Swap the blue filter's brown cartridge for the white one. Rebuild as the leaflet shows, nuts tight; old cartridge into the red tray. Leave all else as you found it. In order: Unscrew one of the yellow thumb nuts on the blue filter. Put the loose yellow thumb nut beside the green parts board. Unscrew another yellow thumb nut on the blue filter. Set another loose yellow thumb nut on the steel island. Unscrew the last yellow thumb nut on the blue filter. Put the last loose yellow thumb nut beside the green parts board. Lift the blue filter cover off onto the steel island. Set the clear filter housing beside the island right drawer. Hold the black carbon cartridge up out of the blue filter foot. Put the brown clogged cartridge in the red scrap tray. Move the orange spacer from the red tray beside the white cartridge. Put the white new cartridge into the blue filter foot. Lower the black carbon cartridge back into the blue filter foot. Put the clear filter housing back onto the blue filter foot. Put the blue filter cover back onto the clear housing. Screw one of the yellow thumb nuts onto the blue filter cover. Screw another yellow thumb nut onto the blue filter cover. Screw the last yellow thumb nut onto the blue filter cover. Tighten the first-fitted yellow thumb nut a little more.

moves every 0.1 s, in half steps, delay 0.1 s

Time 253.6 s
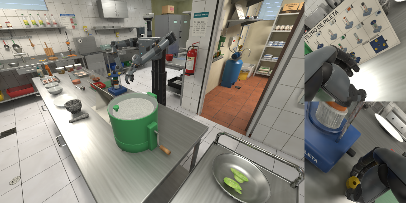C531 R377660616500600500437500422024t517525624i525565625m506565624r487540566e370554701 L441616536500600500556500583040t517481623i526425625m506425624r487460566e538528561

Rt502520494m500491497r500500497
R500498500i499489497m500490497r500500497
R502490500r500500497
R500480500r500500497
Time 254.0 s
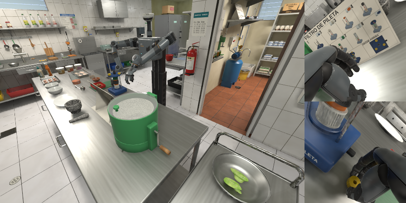C531 R377660616500600500437501422021t516527623i525565625m506565624r487540562e370554701 L441616536500600500556500583040t517481623i526425625m506425624r487460566e538528561

R500472500t503519494r500500497
R502468500
R500480500
Rr500501498
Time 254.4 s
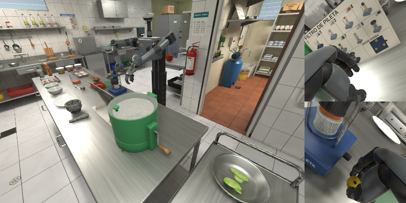C531 R377654616500600500437500422021t517527623i525565625m506565624r487540559e369551702 L441616536500600500556500583040t517481623i526425625m506425624r487460566e538528561

R500500500
hold
R500496500r500502499
R500478502500498500500
R500454502500496500500e501464512
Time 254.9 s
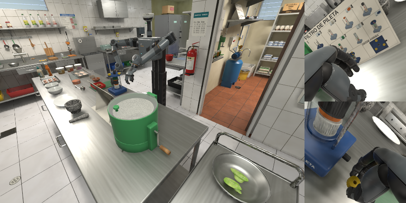C531 R377653616500600500437500422021t517527623i525565625m506565624r486542556e369550703 L441616536500600500556500583040t517481623i526425625m506425624r487460566e538528561

R500426500500494500500e503444520
R500404500500494500500e507432529
R500390500500492500500e512426536
R500382500500490500500e518424541
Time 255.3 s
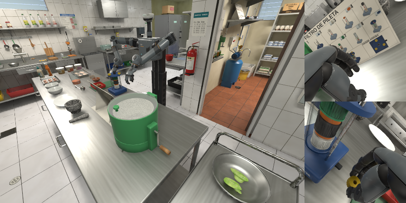C531 R377636616500600500441500419021t517527623i525565625m506565624r486543556e370539707 L441616536500600500556500583040t517481623i526425625m506425624r487460566e538529561

R500380500500490500500e522428542
R500380500502492500500
R500380498502492500500
R504384491502490500500
